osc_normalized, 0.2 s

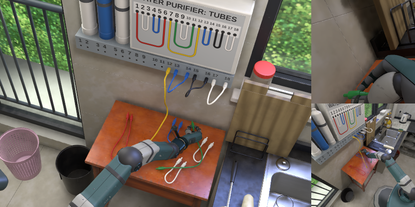R 837 -222 33, 85 33 -42, 35 -94 -3, 3, tips 16 34 124, 16 60 126, 7 45 64. Base. Camera -333 -455 1649, 59 22 -78, 40 -91 4

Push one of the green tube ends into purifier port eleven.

[-0.002, 0.001, -0.055, 0.011, -0.006, -0.005, 0.99, 0.000, 0.000, 0.000, 0.000, 0.000, 0.000, 0.000, 0.000, 0.000, 0.000, 0.000, 0.000]
